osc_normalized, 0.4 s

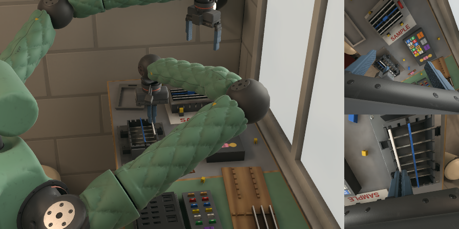R 703 80 97, 0 0 -100, -77 64 0, 3. L 915 32 341, 0 0 -100, 0 -100 0, 110. Base. Camera -450 -1016 1127, 64 55 -54, 66 -75 1

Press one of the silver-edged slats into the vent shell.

[0.001, -0.010, -0.003, 0.000, 0.000, 0.000, 1.00, 0.000, 0.000, 0.000, 0.000, 0.000, 0.000, -1.00, 0.000, 0.000, 0.000]
